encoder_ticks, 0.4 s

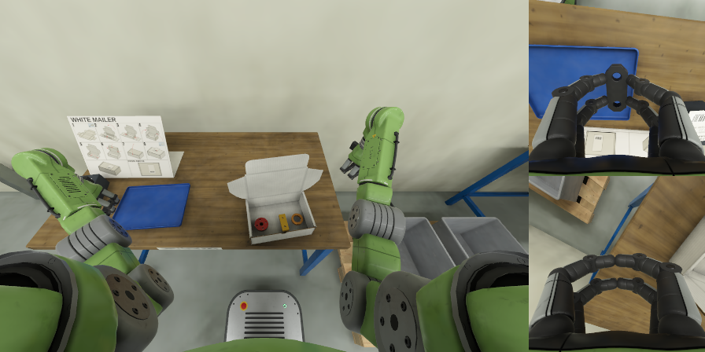R joints 18 13 70 31 119 150 -23, 561 -354 161, 1 0 -100, -55 83 0, 0, tips 18 -8 130, 18 5 130, -18 6 130, -18 -7 130. L joints 50 22 57 27 130 134 -5, 431 609 114, 0 0 -100, -7 100 0, 23, tips 18 19 146, 18 -20 146, -18 -19 146, -18 20 146. Torso joints 765. Base. Head 0 52. Camera 109 2 725, 61 0 -79, 0 -100 0
2257,2195,2847,2398,3397,3753,1781,0,18,-8,130,18,5,130,-18,6,130,-18,-7,130,2613,2298,2696,2355,3531,3573,1989,23,18,19,146,18,-20,146,-18,-19,146,-18,20,146,765,0,0,2048,2048,2639

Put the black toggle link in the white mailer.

2257,2195,2847,2398,3397,3753,1781,0,18,-7,129,18,2,129,-18,4,129,-18,-4,129,2602,2260,2731,2367,3519,3591,1988,9,18,-9,132,18,20,124,-18,19,123,-18,-16,126,765,0,0,2048,2047,2639
